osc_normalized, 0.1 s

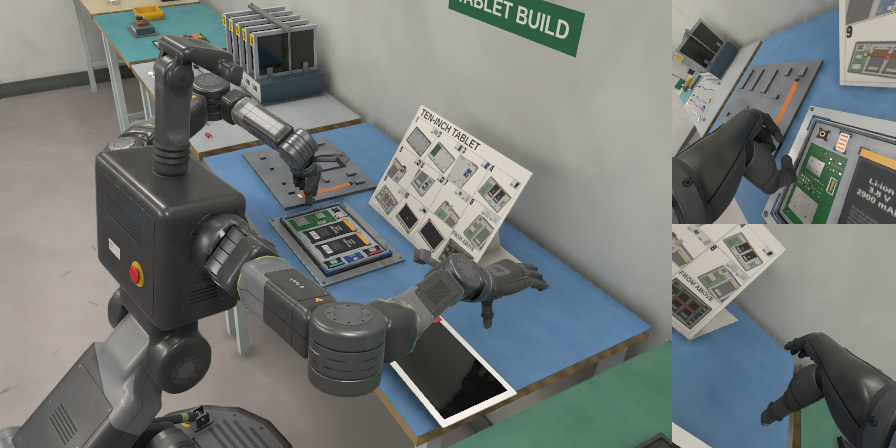R 475 -480 105, 41 -8 -91, 91 -4 42, 96, tips 15 -12 123, 21 106 124, 4 106 125, -13 107 122, -28 104 102. L 480 131 40, -3 0 -100, -75 -67 2, 11, tips 18 -28 106, 18 -66 108, 6 -43 74, -9 -41 66, -22 -39 59. Base. Camera -371 -975 878, 54 64 -55, 77 -64 1

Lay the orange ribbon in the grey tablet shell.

[0.000, 0.000, 0.000, 0.000, 0.000, 0.000, -1.00, 0.000, 0.000, 0.000, 0.000, 0.000, 0.000, 0.000, 0.000, 0.000, 0.000, 0.000, 0.000, 0.000, 0.000, 0.000, 0.003, 0.038, -0.005, 0.004, 0.005, 0.116, 0.76, 0.000, 0.000, 0.000, 0.000, 0.000, 0.000, 0.000, 0.000, 0.000, 0.000, 0.000, 0.000, 0.000, 0.000, 0.000, 0.000, 0.000, 0.000]
